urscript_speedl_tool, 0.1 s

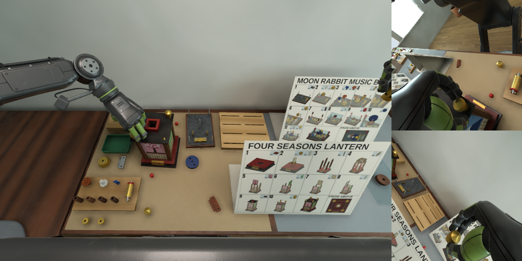R 395 228 256, 0 100 0, -40 0 92, 18, tips 15 28 124, 25 60 125, 5 61 125, -10 43 56, -22 42 51. L -208 468 315, 1 100 1, -81 0 58, 37, tips 15 -21 124, 24 -72 125, 6 -73 125, -10 -40 66, -21 -39 59. Base. Head 0 55. Camera 682, 0 82 57, 100 0 0

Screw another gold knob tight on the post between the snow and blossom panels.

speedl(in_tool([0.010, -0.004, -0.005, 0.00, 0.00, 0.00]), a=5) # right
rq_move(248) # right
set_thumb([0.000, 0.000, 0.000]) # right
set_index([0.000, 0.000, 0.000]) # right
set_middle([0.000, 0.000, 0.000]) # right
set_ring([0.000, 0.000, 0.000]) # right
set_little([0.000, 0.000, 0.000]) # right
speedl(in_tool([0.008, 0.006, 0.001, -0.05, 0.01, -1.96]), a=5) # left
rq_move(157) # left
set_thumb([0.000, 0.000, 0.000]) # left
set_index([0.000, 0.000, 0.000]) # left
set_middle([0.000, 0.000, 0.000]) # left
set_ring([0.000, 0.000, 0.000]) # left
set_little([0.000, 0.000, 0.000]) # left
set_base([0.000, 0.000, 0.00])
set_head([0.00, 0.00])
